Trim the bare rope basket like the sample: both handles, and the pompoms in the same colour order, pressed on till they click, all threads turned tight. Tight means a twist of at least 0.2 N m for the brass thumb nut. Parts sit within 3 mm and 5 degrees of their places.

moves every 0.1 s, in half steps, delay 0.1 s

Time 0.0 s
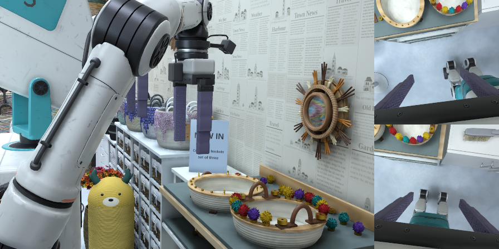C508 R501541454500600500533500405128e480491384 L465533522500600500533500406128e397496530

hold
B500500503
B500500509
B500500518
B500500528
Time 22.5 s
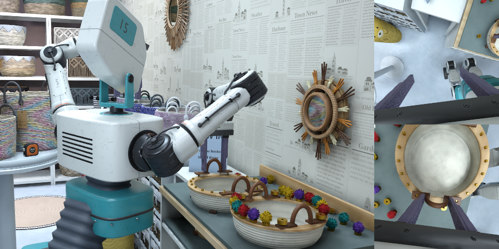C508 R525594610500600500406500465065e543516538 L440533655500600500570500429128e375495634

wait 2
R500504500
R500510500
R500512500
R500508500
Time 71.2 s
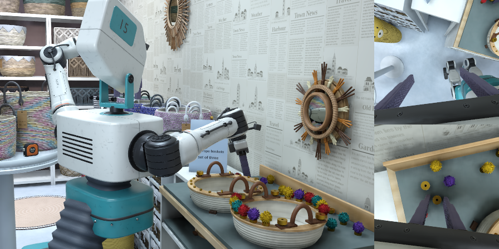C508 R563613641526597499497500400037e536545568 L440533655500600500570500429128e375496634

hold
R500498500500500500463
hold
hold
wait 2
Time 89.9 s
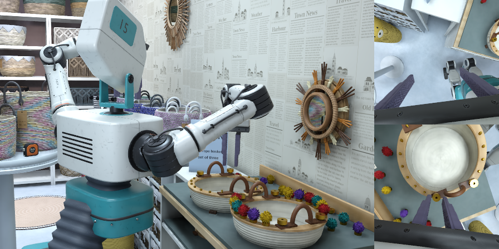C508 R541590614500600500400500502031e549526539 L440533655500600500570500429128e375496634

R500498500500386500500e506514501
R500500500500386500500
R500500500500386500500
R500502500500386500500
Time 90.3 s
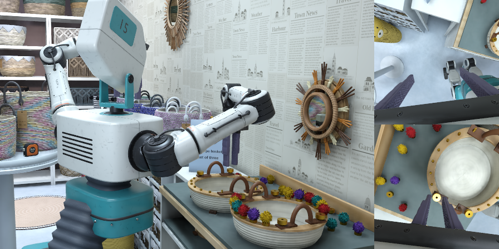C508 R541590614500600500435500424031e550530540 L440533655500600500570500429128e375496634

R500504500500388500500
R500512500500388500500e504512502
R500518500500386500500
R500520500500386500500
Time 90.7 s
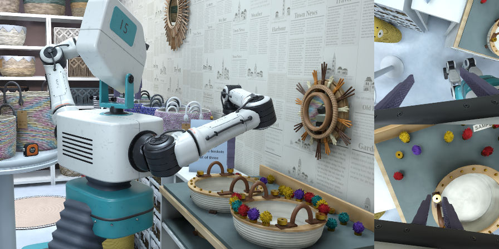C508 R541593614500600500516500401031e552534540 L440533655500600500570500429128e375496634

R500514500500386500500
R500506500500386500500
R500502500500412500500
R500500500500460500500
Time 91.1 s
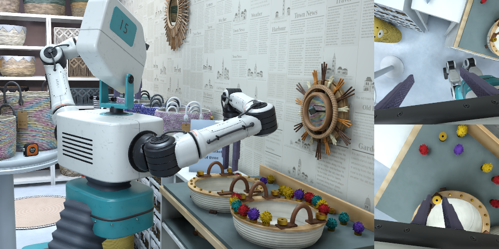C508 R541595614500600500582500443031e553538540 L440533655500600500570500429128e375496634

hold
R500500500500500500500
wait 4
R500502500
hold
hold
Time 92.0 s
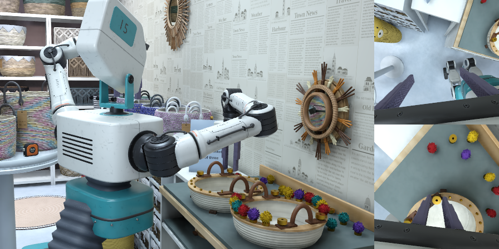C508 R541595614500600500584500446031e553538541 L440533655500600500570500429128e375496634

hold
R500500500500500500469
hold
hold
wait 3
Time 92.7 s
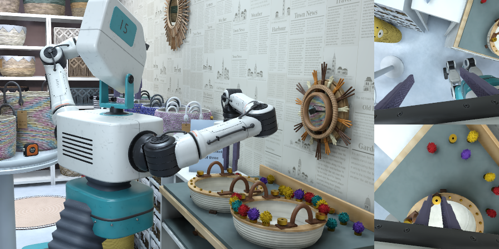C508 R541595614500600500584500446024e553538540 L440533655500600500570500429128e375496634

R498500499500526500500
R498500499500572500500e496484498
R500500500500602500500
R500500500500612500500
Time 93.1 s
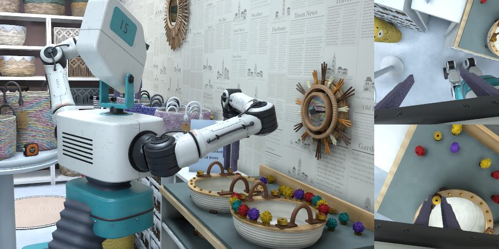C508 R541595614500600500551500414024e553536540 L440533655500600500570500429128e375496634

R500500500500596500500
R499500502500566500500
R499500502500546500500
R499500502500538500500
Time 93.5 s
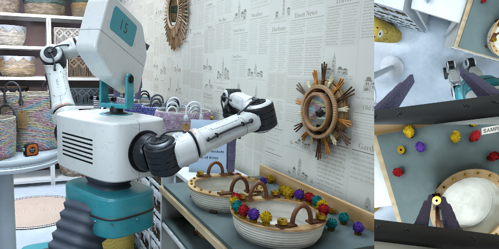C508 R541595614500600500496500400024e552535540 L440533655500600500570500429128e375496634

R500500500499536502500
R500500500499538502500
R500500500500556500500e496486500
R500500500500584500500
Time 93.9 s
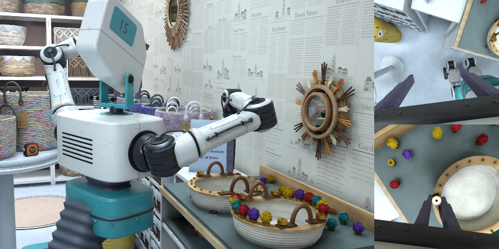C508 R541595614500600500463500407024e552533540 L440533655500600500570500429128e375496634

R499500502500606500500
R499500502500612500500
R499500502500596500500
R499500502500566500500
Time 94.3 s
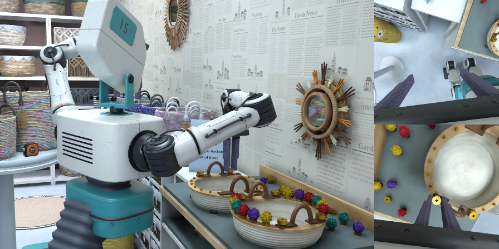C508 R541595614500600500408500460024e551530539 L440533655500600500570500429128e375496634

R499500502500544500500e494488499
R500500500500538500500
R500500500500538500500
R500500500500538500500
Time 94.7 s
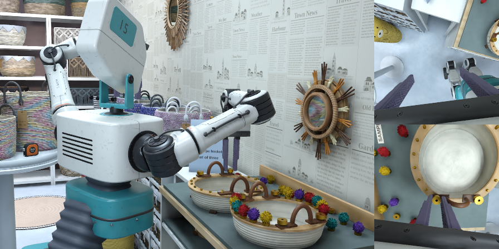C508 R541595614500600500400500492024e550528539 L440533655500600500570500429128e375496634

R499500502500554500500
R499500502500584500500
R500500500500606500500
R500500500500614500500e489476499
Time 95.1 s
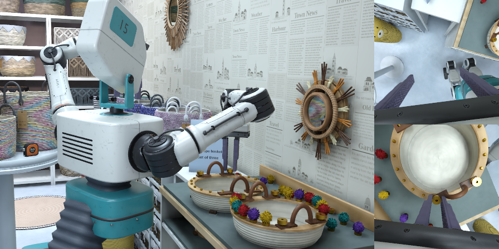C508 R541595614500600500413500549024e549526539 L440533655500600500570500429128e375496634

R500500500500596500500
R500500500500566500500
R500500500500546500500
R500500500500538500500
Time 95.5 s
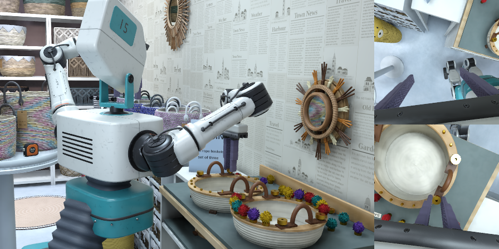C508 R541595614500600500453500588024e547523539 L440533655500600500570500429128e375496634

R500500500500536500500
R500500500500536500500
R500500500500554500500
R500500500500586500500e487480500
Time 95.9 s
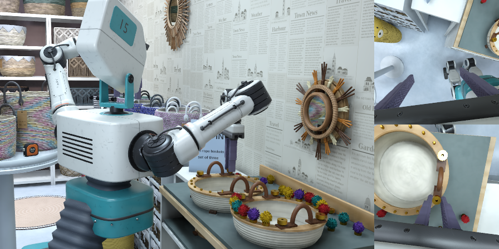C508 R541595614500600500485500599024e546521539 L440533655500600500570500429128e375496634

R500500500500606500500
R500500500500612500500
R500500500500588500500
R500500500500542500500
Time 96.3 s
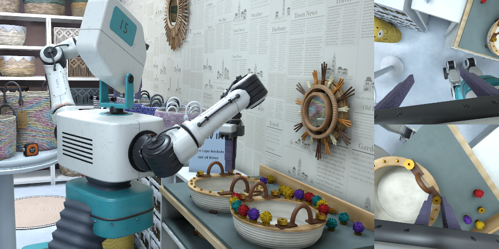C508 R541595614500600500558500582024e543517540 L440533655500600500570500429128e375496634

hold
hold
R500500500500500500510
R501500498500500500507
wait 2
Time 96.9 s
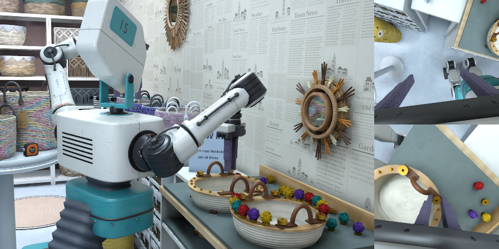C508 R541595614500600500561500579029e543517540 L440533656500600500570500429128e375496634

R501498498500492500500
R500498500500454500500
R499500502500414500500
R502502501500396500500e512518499
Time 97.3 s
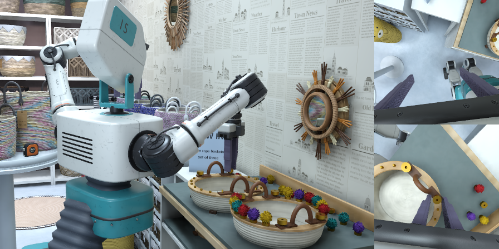C508 R541595614500600500540500592031e544519539 L440533655500600500570500429128e375496634

R502500501500392500500
R499490502500392500500
R500482500500392500500
R500482500502392501500
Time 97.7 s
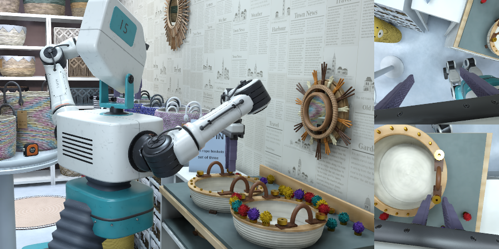C508 R541593614500600499460500592031e547523540 L440533655500600500570500429128e375496634

R500484500502392501500
R500490500500392500500e504510500
R499496502501392498500e504508502
R499500502500392500500
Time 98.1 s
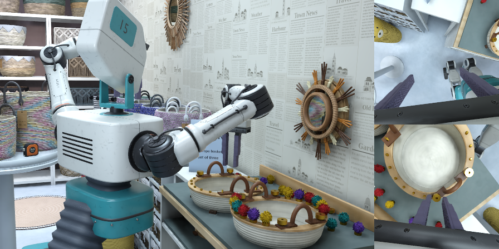C508 R541590614500600500405500532031e548525539 L440533655500600500570500429128e375496634

R500502500500392500500
R500500500500394500500
R500500500500394500500
R500500500500392500500
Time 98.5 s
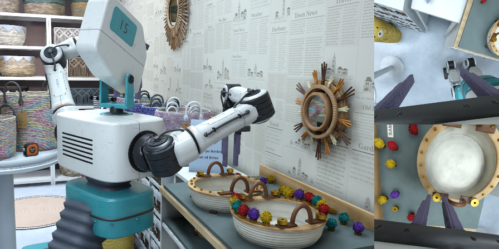C508 R541590614500600500412500452031e550530540 L440533655500600500570500429128e375496634

R501502498500392500500e504510500
R500508500500392500500
R500514500500392500500
R500520500500392500500
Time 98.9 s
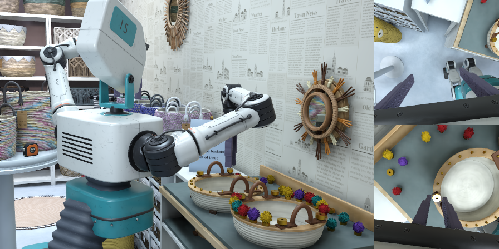C508 R541592614500600500476500403031e552534540 L440533655500600500570500429128e375496634

R500520500500392500500
R500512500500392500500
R500502500500392500500e502508501
R500500500500392500500
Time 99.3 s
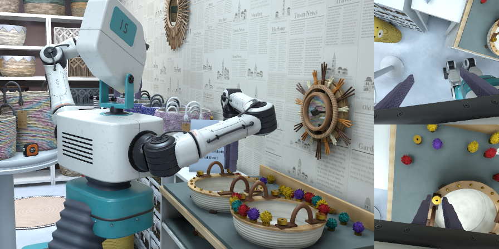C508 R541595614500600500555500417031e553538541 L440533655500600500570500429128e375496634

R500500500500400500500
R500500500500438500500
hold
hold
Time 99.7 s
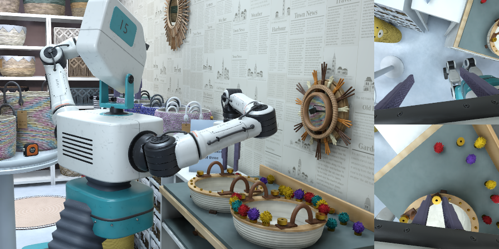C508 R541595614499600500592500461031e553539541 L440533655500600500570500429128e375496634

hold
R500500500500500500469
hold
hold
hold
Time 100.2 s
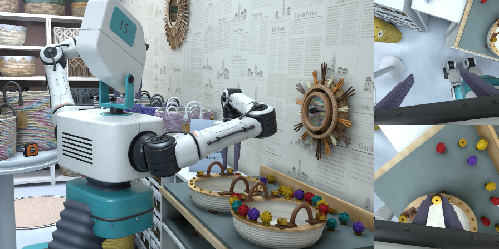C508 R541595614500600500592500461024e553539541 L440533655500600500570500429128e375496634

hold
hold
R500500500500526500500
R500500500500572500500
R500500500500604500500e496484498
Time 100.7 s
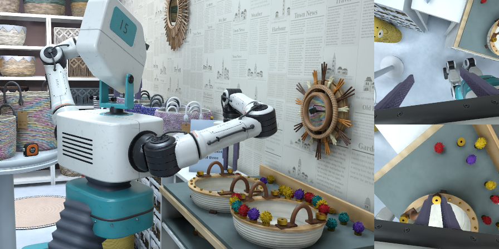C508 R541595614500600500585500447023e553539541 L440533655500600500570500429128e375496634

R500500500500612500500
R500500500500614500500
R499500502500614500500
R499500502500614500500
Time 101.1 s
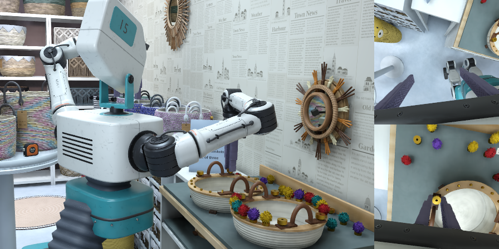C508 R541595614500600500515500401023e552536540 L440533655500600500570500429128e375496634

R499500502500614500500e494482499
R500500500500614500500
R500500500500612500500
R499500502499612502500
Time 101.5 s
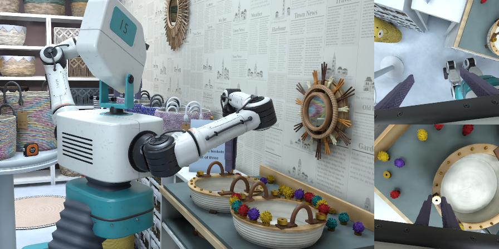C508 R541595614500600500434500425023e551532540 L440533655500600500570500429128e375496634

R499500502499614502500e491480500
R499500502500614500500
R499500502500614500500
R500500500500614500500
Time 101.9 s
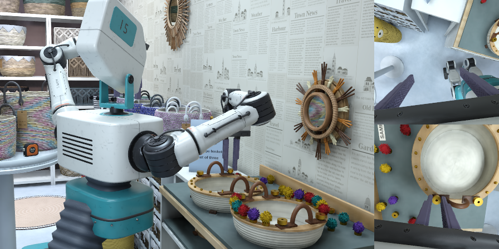C508 R541595614500600500400500502023e550528540 L440533655500600500570500429128e375496634

R500500500500614500500
R502500501500614500500e489476499
R502500501500614500500
R502500501500614500500
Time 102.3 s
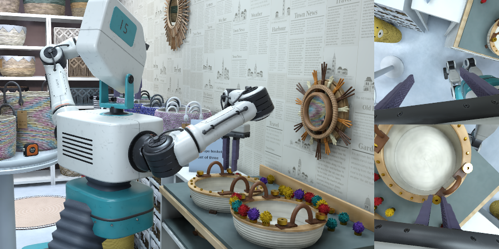C508 R541595614500600500437500578023e548524539 L440533655500600500570500429128e375496634

R500500500498614499500
R500500500498614499500
R500500500500614500500
R500500500500586500500e484478501
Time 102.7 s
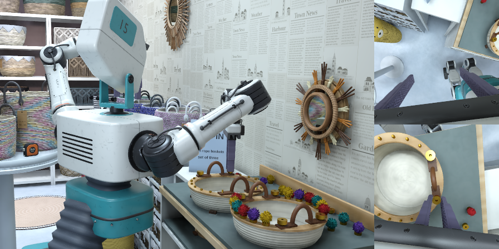C508 R541595614500600500519500598023e545520539 L440533655500600500570500429128e375496634

R500500500498540499500
hold
hold
R501500498500500500510
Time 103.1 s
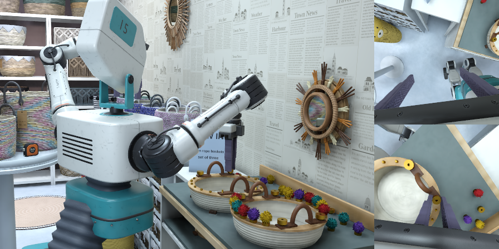C508 R541595614500600500547500588023e544518540 L440533655500600500570500429128e375496634

R501500498500500500507
hold
hold
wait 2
R500500500500492500500
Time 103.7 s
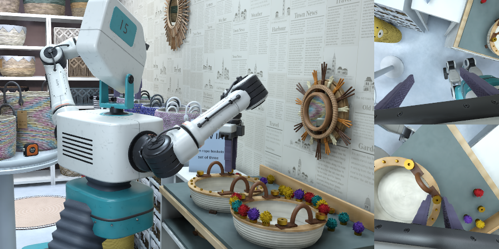C508 R541595614500600500547500589030e544518540 L440533655500600500570500429128e375496634

R500500500500452500500
R500498500500408500500
R500492500500390500500
R499484502500388500500
